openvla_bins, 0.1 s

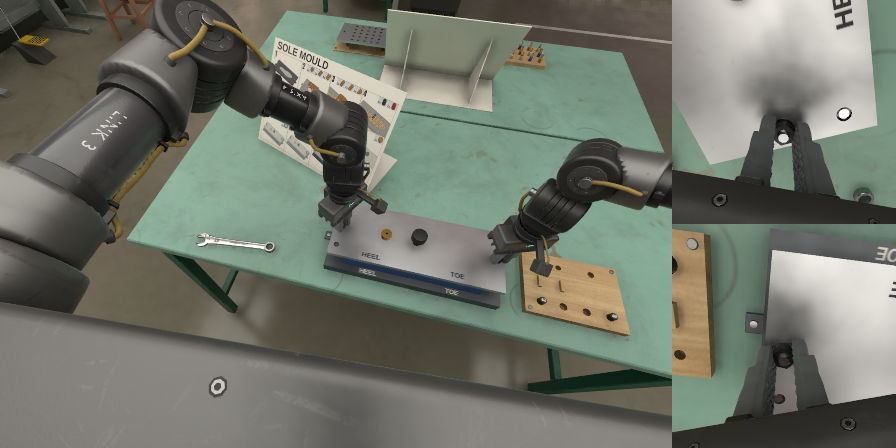R 377 78 696, 0 53 85, -100 8 -5, 16. L 16 -1 744, 1 52 85, -68 62 -38, 16. Base. Head 9 59. Camera 1515, 0 -52 -85

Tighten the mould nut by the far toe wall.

128 128 128 128 146 157 60 128 128 128 129 146 157 72 128 128 128 128 128
